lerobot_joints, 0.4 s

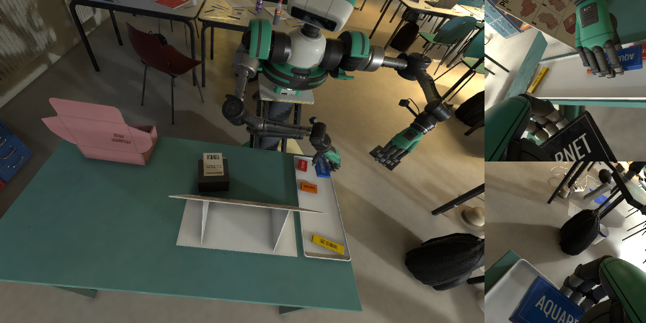R joints 61 16 -65 94 70 -69 -25, 426 114 849, 0 0 -100, 0 100 0, 50, tips 16 12 125, 21 77 125, 4 76 126, -12 76 122, -27 74 109. L joints 91 91 -83 111 113 -60 -41, 441 333 952, 0 0 -100, -58 82 0, 69, tips 15 -5 125, 20 -89 126, 4 -89 125, -12 -89 122, -27 -83 111. Torso joints 232. Base. Camera 989 -347 1557, -61 12 -78, 3 99 13
{"right_j1.pos": 61.0, "right_j2.pos": 16.1, "right_j3.pos": -65.0, "right_j4.pos": 94.3, "right_j5.pos": 70.1, "right_j6.pos": -69.3, "right_j7.pos": -25.4, "right_grip.pos": 52, "right_thumb_x.pos": 16.2, "right_thumb_y.pos": 12.1, "right_thumb_z.pos": 124.5, "right_index_x.pos": 21.4, "right_index_y.pos": 77.2, "right_index_z.pos": 125.2, "right_middle_x.pos": 4.1, "right_middle_y.pos": 76.4, "right_middle_z.pos": 125.6, "right_ring_x.pos": -12.4, "right_ring_y.pos": 75.8, "right_ring_z.pos": 121.6, "right_little_x.pos": -27.1, "right_little_y.pos": 73.6, "right_little_z.pos": 109.2, "left_j1.pos": 91.1, "left_j2.pos": 90.8, "left_j3.pos": -83.4, "left_j4.pos": 111.2, "left_j5.pos": 113.1, "left_j6.pos": -60.0, "left_j7.pos": -40.7, "left_grip.pos": 72, "left_thumb_x.pos": 15.1, "left_thumb_y.pos": -5.1, "left_thumb_z.pos": 124.7, "left_index_x.pos": 20.5, "left_index_y.pos": -88.9, "left_index_z.pos": 125.7, "left_middle_x.pos": 3.5, "left_middle_y.pos": -89.2, "left_middle_z.pos": 125.0, "left_ring_x.pos": -12.3, "left_ring_y.pos": -89.0, "left_ring_z.pos": 122.0, "left_little_x.pos": -26.9, "left_little_y.pos": -82.7, "left_little_z.pos": 110.9, "t1.pos": 231.7, "forward.pos": 0.0, "left.pos": 0.0, "turn_left.pos": 0.0}

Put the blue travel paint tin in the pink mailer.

{"right_j1.pos": 61.1, "right_j2.pos": 25.7, "right_j3.pos": -59.7, "right_j4.pos": 100.7, "right_j5.pos": 76.0, "right_j6.pos": -73.1, "right_j7.pos": -28.4, "right_grip.pos": 36, "right_thumb_x.pos": 14.2, "right_thumb_y.pos": 34.1, "right_thumb_z.pos": 121.5, "right_index_x.pos": 21.1, "right_index_y.pos": 67.6, "right_index_z.pos": 124.0, "right_middle_x.pos": 4.5, "right_middle_y.pos": 68.3, "right_middle_z.pos": 123.9, "right_ring_x.pos": -12.6, "right_ring_y.pos": 72.7, "right_ring_z.pos": 121.1, "right_little_x.pos": -27.1, "right_little_y.pos": 73.4, "right_little_z.pos": 109.2, "left_j1.pos": 91.1, "left_j2.pos": 90.9, "left_j3.pos": -83.4, "left_j4.pos": 111.3, "left_j5.pos": 113.2, "left_j6.pos": -60.0, "left_j7.pos": -40.7, "left_grip.pos": 56, "left_thumb_x.pos": 14.5, "left_thumb_y.pos": -25.1, "left_thumb_z.pos": 123.7, "left_index_x.pos": 20.9, "left_index_y.pos": -78.0, "left_index_z.pos": 125.8, "left_middle_x.pos": 3.6, "left_middle_y.pos": -83.2, "left_middle_z.pos": 124.2, "left_ring_x.pos": -11.8, "left_ring_y.pos": -86.0, "left_ring_z.pos": 122.0, "left_little_x.pos": -27.9, "left_little_y.pos": -86.1, "left_little_z.pos": 109.6, "t1.pos": 231.8, "forward.pos": 0.1, "left.pos": -0.1, "turn_left.pos": 0.0}
